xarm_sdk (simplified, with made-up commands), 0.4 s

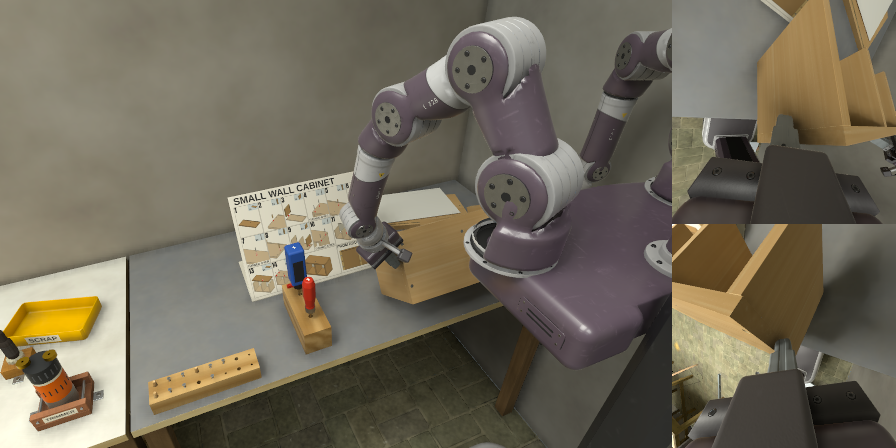R 379 -207 989, 17 51 -84, 37 -83 -43, 0. L 399 183 988, 20 -52 -83, 14 -82 55, 0. Base. Camera -297 594 1659, 77 -29 -57, -36 -93 -2
right.set_servo_cartesian([379.5, -207.0, 989.4, -153.0, -19.1, 14.5])
right.set_gripper_position(0)
left.set_servo_cartesian([398.6, 182.6, 987.9, 146.4, -5.0, 13.1])
left.set_gripper_position(0)
base.move(0.0, 0.0, 0.0)

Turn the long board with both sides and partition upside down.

right.set_servo_cartesian([382.6, -199.8, 1028.8, -148.7, -8.9, 13.7])
left.set_servo_cartesian([397.8, 175.7, 1019.4, 147.2, 6.5, 13.2])
